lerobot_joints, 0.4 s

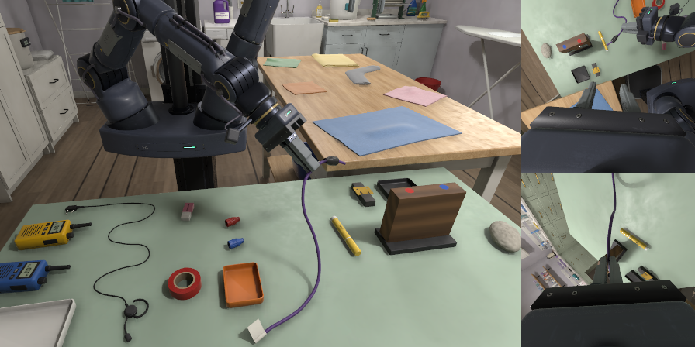R joints -53 72 -11 55 21 23 83, 519 375 996, 35 66 -67, -63 -37 -69, 5. L joints 44 4 20 55 -13 104 -47, 360 485 1267, 16 -6 -98, -28 -96 1, 44. Torso joints 517. Camera 1080 267 1326, -85 1 -53, 1 100 0
{"right_j1.pos": -53.3, "right_j2.pos": 71.5, "right_j3.pos": -10.9, "right_j4.pos": 54.9, "right_j5.pos": 20.5, "right_j6.pos": 23.4, "right_j7.pos": 82.6, "right_grip.pos": 5, "left_j1.pos": 43.9, "left_j2.pos": 4.3, "left_j3.pos": 19.6, "left_j4.pos": 55.4, "left_j5.pos": -12.8, "left_j6.pos": 104.2, "left_j7.pos": -47.2, "left_grip.pos": 40, "t1.pos": 517.2}

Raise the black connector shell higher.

{"right_j1.pos": -54.2, "right_j2.pos": 70.1, "right_j3.pos": -10.2, "right_j4.pos": 63.1, "right_j5.pos": 17.4, "right_j6.pos": 32.3, "right_j7.pos": 78.1, "right_grip.pos": 0, "left_j1.pos": 43.9, "left_j2.pos": 4.3, "left_j3.pos": 19.6, "left_j4.pos": 55.4, "left_j5.pos": -12.7, "left_j6.pos": 104.2, "left_j7.pos": -47.2, "left_grip.pos": 40, "t1.pos": 517.2}
